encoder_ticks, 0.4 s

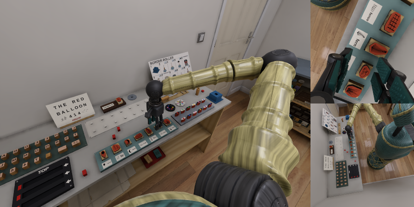R joints 139 75 31 133 90 74 -43, 510 -384 104, 0 0 -100, 100 7 0, 46. Torso joints 629. Base. Head -40 40. Camera 115 -56 683, 59 -49 -65, -64 -77 0
3631,2907,2396,3558,3076,2895,1563,46,629,0,0,2048,1594,2505

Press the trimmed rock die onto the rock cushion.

3678,2864,2459,3626,3166,2932,1474,112,628,0,0,2048,1594,2505
